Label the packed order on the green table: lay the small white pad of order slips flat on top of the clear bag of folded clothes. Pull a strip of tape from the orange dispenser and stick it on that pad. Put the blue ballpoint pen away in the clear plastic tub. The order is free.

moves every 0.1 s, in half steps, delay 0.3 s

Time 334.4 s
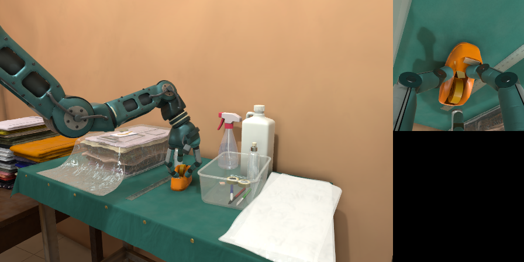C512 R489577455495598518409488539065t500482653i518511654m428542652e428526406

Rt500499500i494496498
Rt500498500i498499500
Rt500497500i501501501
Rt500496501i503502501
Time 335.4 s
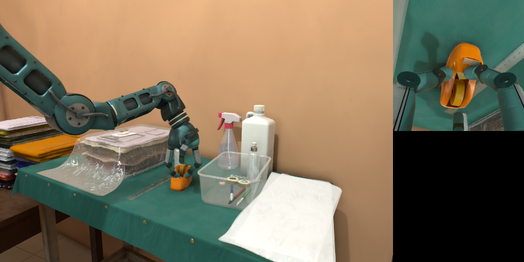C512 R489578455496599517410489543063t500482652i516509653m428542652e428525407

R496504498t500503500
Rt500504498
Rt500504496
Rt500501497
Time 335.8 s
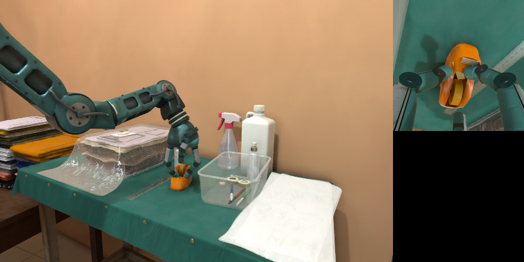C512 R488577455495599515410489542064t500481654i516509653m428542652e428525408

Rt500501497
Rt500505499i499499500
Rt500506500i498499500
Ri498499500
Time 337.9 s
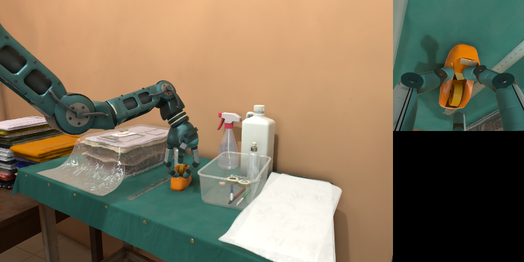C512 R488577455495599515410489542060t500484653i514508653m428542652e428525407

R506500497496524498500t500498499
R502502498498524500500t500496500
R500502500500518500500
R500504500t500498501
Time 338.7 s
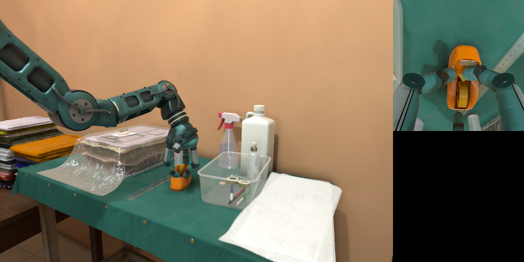C512 R489578454498599514419490558059t500487652i514508653m428542652e429523409

hold
R500502500t500499501
Rt500498501
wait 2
R500504500t500497502
R500506500
hold
Rt500496502
Rt500495502
hold
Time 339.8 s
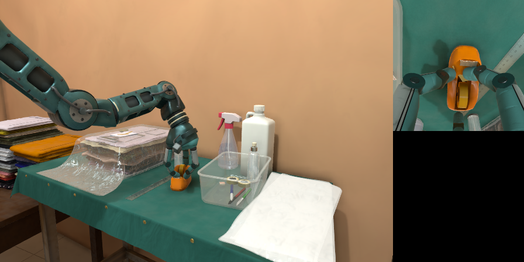C512 R489578454499599514419491558059t500487653i514508653m428542652e429523409

Rt500494501
hold
R500504500t500494501
Rt500494502
Rt500495503
Rt500497503
Rt500499503
Rt500500501i495497500
Rt500507501
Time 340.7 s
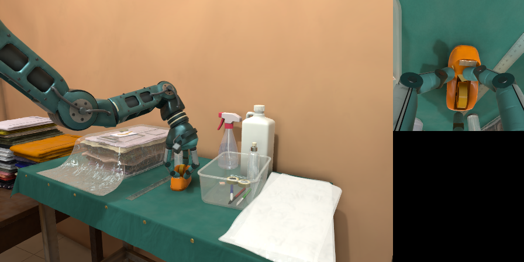C512 R489578454499599514419491558060t500485652i514508652m427542652e429523409

Ri495497500
Rt500507500i495497499
R496508503500500502500t500510497i494496499
Rt500510494i493496498
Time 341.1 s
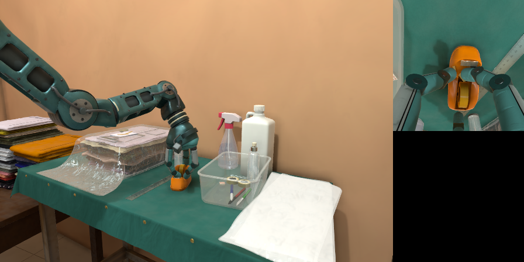C512 R489577454499599514419491558055t500488654i511506653m427542652e429523409

Rt500505495i492496498
R500506502t500499497i491495496
Rt500498497i490494494
Rt500499497i490494494
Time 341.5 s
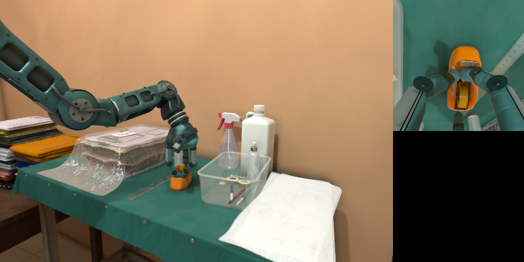C512 R489578454498599514419491558051t500494653i510506654m427542652e429523409

hold
Rt500503500i491495494
hold
hold
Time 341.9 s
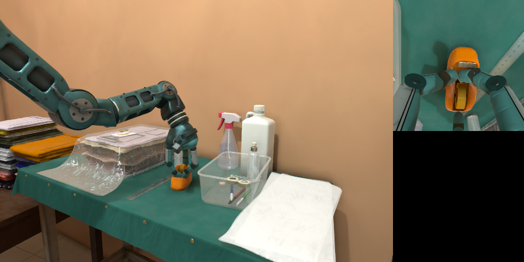C512 R488578454498599514419490558052t500489651i507504653m427542652e429523410

R500502500t500503501
R500500500t500505501
R500500500t500508500
R500500500i492495495
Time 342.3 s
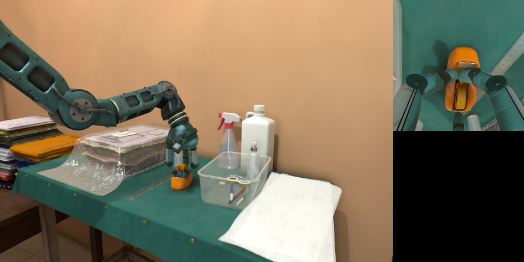C512 R489578454498599514419490558052t500490652i508504653m427542652e429523410

R500500500t500507497
R498498502t500505495i492495495
R500498500
R502496500t500497498
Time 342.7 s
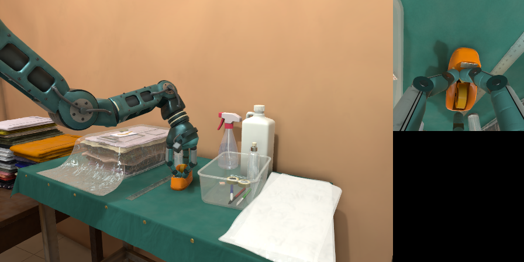C512 R489577454498599514419491558051t500493654i509505653m427542652e429523409

R502494498t500495499
Rt500494500
Rt500500501
Rt500505501
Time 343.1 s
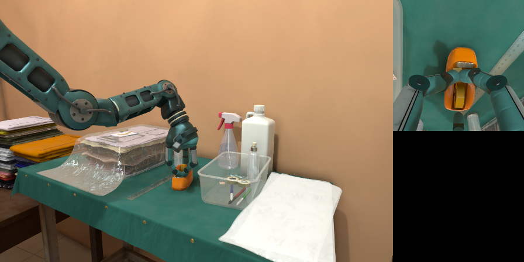C512 R489577454498599514419490558051t500491652i507504652m427542652e429523409

R500500500t500508500
Rt500508499
Rt500511497
R500498498t500512495
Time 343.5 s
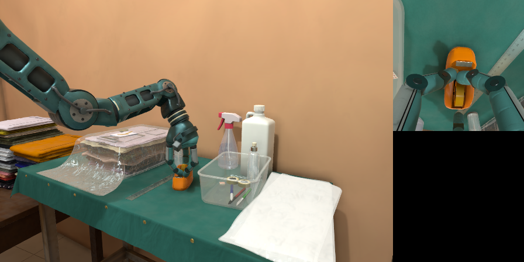C512 R489576454498599514419490558051t500489654i504503650m427542652e429523409

R500496498t500511493
R501494496
R502494496t500499498
R503494494t500498498
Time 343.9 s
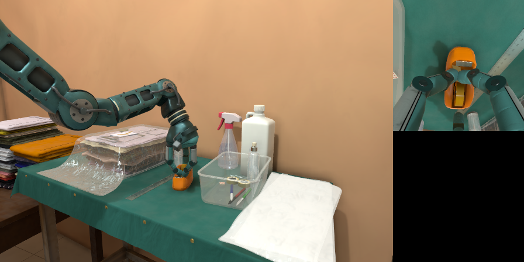C512 R489576454498599514419490558050t500492654i506503651m427542652e429523409

R503494494t500498498
R501494494t500501499
R501492494t500502500
R501492494
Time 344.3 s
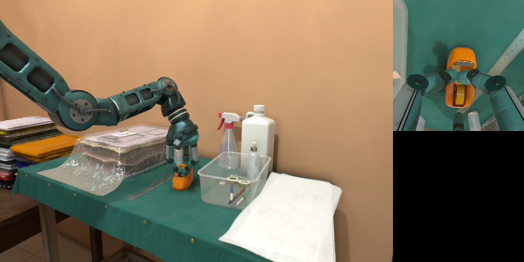C512 R489575453498599514419490558050t500489652i504502650m427542652e429523409

Rt500503500
hold
hold
hold
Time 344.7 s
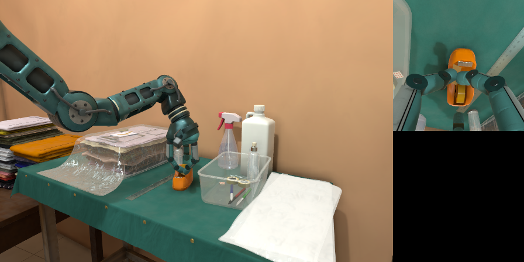C512 R489573452498599514419490558050t500489653i504502650m427542652e429524408

hold
R500498500
R500498498
R501496496
R501496494
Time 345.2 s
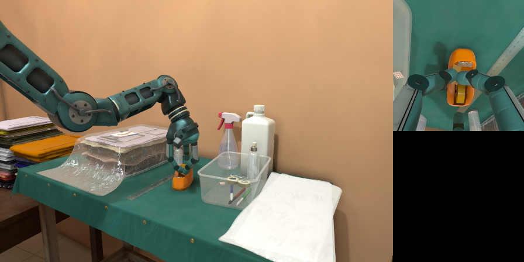C512 R489573452498599514419490558050t500490653i504502650m427542652e429524408

R501494492
R499496490
R499496490
R499496490
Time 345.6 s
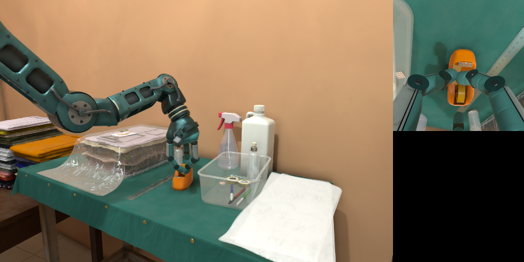C512 R489573451498599514419490558050t500490653i504502650m427542652e429524408

R500498488
R498498486
R498500486
R500500486
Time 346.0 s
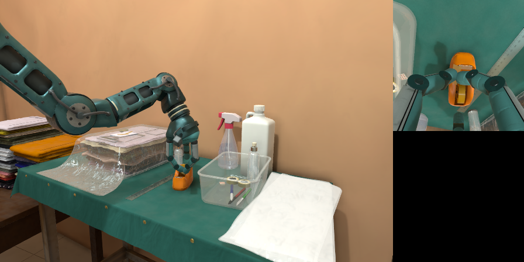C512 R489572449498599514419490558050t500490653i504502650m427542652e429525407

R499500490
R499500494
hold
hold
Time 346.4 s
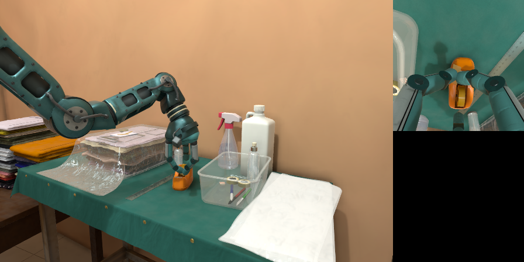C512 R489572446498599514419490558050t500490653i504502650m427542652e428527405

hold
R500500498
R499500494
R495500489
R494500485
R491498479
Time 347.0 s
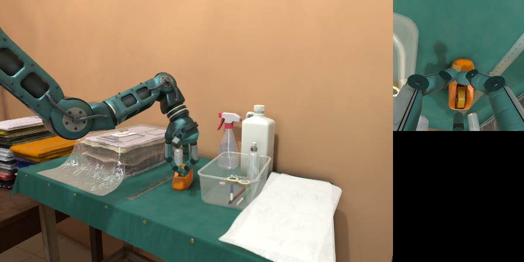C512 R489572445498599514419490558050t500490653i504502650m427542652e428527404

R489500474
R488500468
R486500466
R485500464
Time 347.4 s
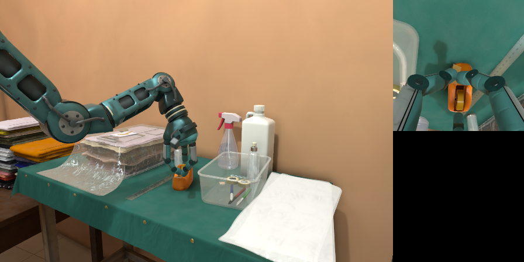C512 R488572442498599514419491558050t500490653i504502650m427542652e427529402

R485500464
R486500466
R488500468
R488500470
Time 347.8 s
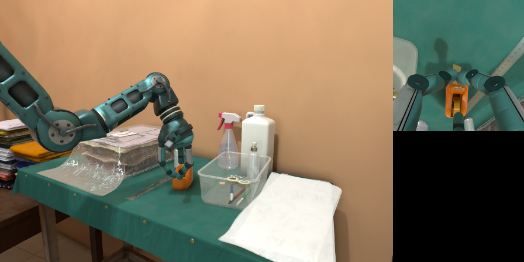C512 R485572435498599514419491558050t500490653i504502650m427542652e423533397

R489500472
R491502479
R494500485
R497500492
